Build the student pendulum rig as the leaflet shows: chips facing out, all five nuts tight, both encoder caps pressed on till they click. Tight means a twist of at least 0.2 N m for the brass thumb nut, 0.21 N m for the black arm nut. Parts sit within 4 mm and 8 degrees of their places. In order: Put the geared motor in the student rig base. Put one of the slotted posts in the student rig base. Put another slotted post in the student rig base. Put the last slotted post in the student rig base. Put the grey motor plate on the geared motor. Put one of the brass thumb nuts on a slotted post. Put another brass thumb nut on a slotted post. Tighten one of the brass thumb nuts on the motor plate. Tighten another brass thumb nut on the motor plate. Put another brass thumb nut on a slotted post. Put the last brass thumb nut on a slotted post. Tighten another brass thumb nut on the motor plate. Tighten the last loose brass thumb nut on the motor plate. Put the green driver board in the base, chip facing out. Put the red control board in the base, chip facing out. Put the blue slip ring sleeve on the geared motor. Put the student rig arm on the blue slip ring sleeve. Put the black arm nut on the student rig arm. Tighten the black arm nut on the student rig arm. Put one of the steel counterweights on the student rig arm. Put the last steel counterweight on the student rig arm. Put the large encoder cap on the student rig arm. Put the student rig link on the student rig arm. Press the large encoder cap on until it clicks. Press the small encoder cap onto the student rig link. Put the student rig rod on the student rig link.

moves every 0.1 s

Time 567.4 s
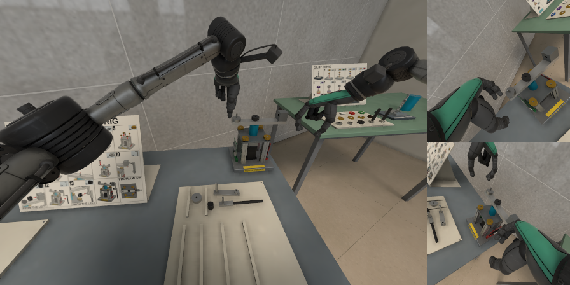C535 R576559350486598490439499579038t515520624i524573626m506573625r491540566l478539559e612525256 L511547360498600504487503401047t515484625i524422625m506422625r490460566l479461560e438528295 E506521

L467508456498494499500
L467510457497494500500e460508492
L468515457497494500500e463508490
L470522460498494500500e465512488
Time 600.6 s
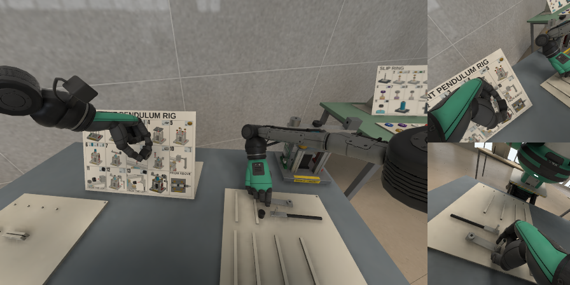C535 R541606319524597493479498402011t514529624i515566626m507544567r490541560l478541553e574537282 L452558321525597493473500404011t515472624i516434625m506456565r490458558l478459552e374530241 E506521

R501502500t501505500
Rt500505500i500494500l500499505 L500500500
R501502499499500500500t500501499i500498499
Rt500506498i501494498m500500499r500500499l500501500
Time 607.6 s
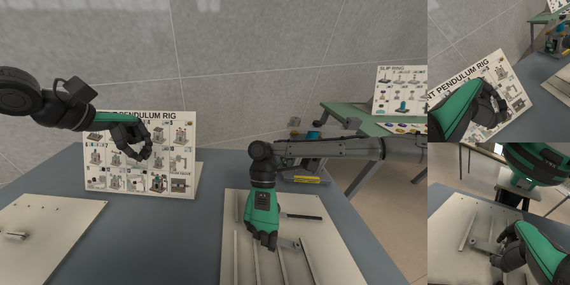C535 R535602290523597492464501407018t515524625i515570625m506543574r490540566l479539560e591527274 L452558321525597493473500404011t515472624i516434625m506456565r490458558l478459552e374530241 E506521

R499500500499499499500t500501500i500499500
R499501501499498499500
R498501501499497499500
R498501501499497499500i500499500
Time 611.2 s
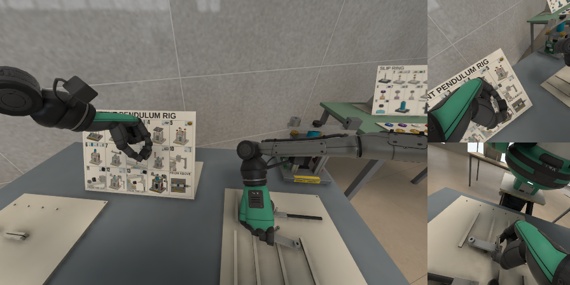C535 R533601290529595490473498404005t516533624i516561626m507545563r490543556l478542551e585527277 L452558321525597493473500404011t515472624i516434625m506456565r490458558l478459552e374530241 E506521

R501469499e504484495
R500464500e505484494
R501463499e503485495
R500465500e502485495
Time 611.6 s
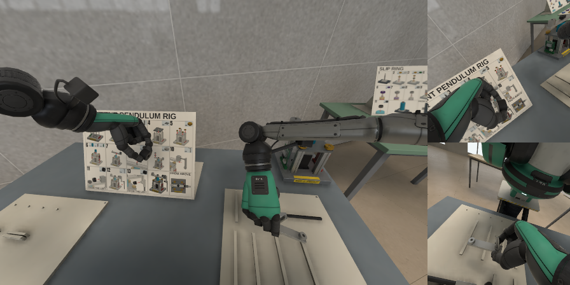C535 R533587290528595490473498404005t516533624i516561626m507545563r490543556l478542551e587520275 L452559321525597493473500404011t515472624i516434625m506456565r490458558l478459552e374530241 E506521

R500470500500500499500e501488496
R500482500e501492497
hold
hold
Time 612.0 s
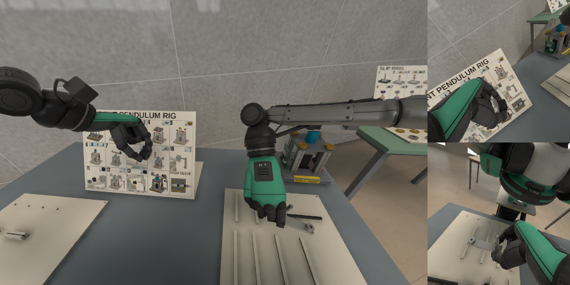C535 R534578290529595490473498404005t516533624i516561626m507545563r490543556l478542551e588516274 L452558320525597493473500404011t515472624i516434625m506456565r490458558l478459552e374530241 E506521

hold
R501499500500504500500
R503499500499509500500
R505499501499514500500
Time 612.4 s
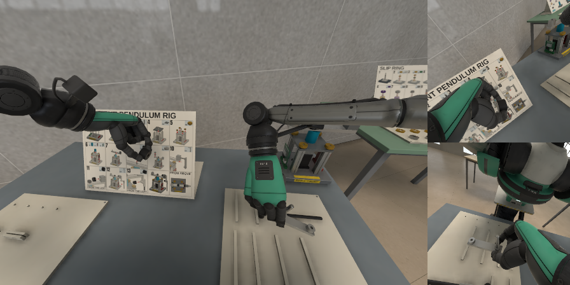C535 R534578290528595488468498405005t516533624i516561626m507545563r490543556l478542551e589516273 L452558320525597493473500404011t515472624i516434625m506456565r490458558l478459552e374530241 E506521

R506499502499517500500
R506498503499519500500e514500491
R506497502499519500500e514498490
R506497502499519500500
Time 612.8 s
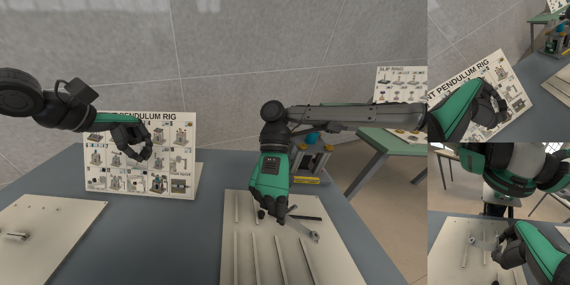C535 R536578291524595480444496417005t516533624i516561626m507545563r490543556l478542551e595517270 L452559321525597493473501404011t515472624i516434625m506456565r490458558l478459552e374531241 E506521

R506499501498519500500
R507498502499519501500
R507498502499519501500
R506498502499519500500
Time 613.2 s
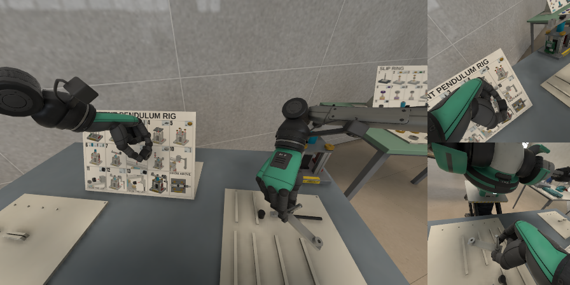C535 R539577292516595472423494436005t516533624i516561626m507545563r490543556l478542551e602519264 L452558321525597493473500404011t515472624i516434625m506456565r490458558l478459552e374530241 E506521

R506498502499519500500e517508486
R507498502499519500500
R507498501498519500500
R507497501498519500500
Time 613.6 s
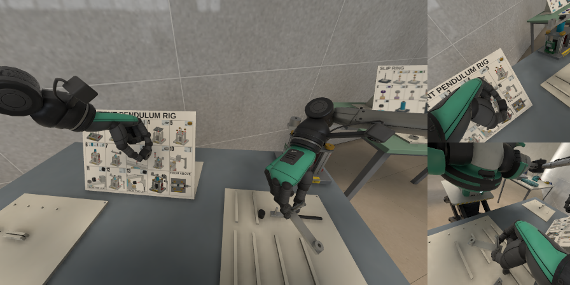C535 R541576292507594466408493460005t516533624i516561626m507545563r490543556l478542551e609521257 L452558321525597493473500404011t515472624i516434625m506456565r490458558l478459552e374530241 E506521

R507498501499519500500
R506498501499519500500
R506498501499519500500e513502481
R507498501499519500500e513500479
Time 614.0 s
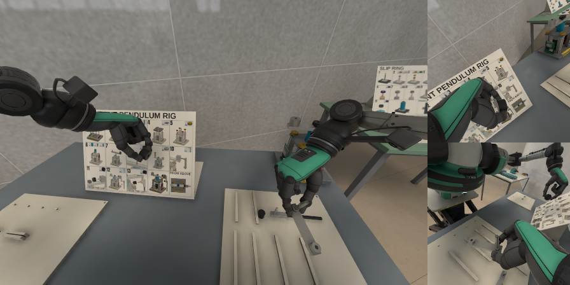C535 R544576293497593464401492488005t516533624i516561626m507545563r490543556l478542551e616523249 L452558321525597493473500404011t515472624i516434625m506456565r490458558l478459552e374530241 E506521

R507498501499519500500
R507498501499519500500
R507498501499519500500
R506498501498519500500t503511497i501488496
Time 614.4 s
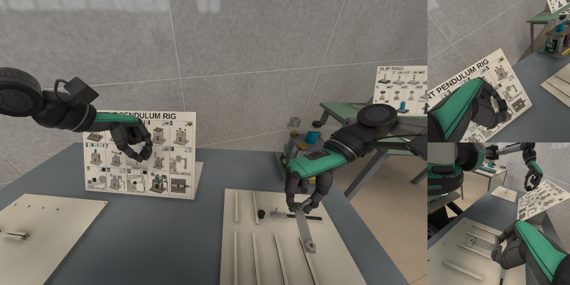C535 R546575294487593465402492516005t516533624i516561626m507545563r490543556l478542551e621524240 L452559321525597493473500404011t515472624i516434625m506456565r490458558l478459552e374530241 E506521

R506498501498519500500
R506498501499519500500
R507498501499519500500
R507498501499519500500
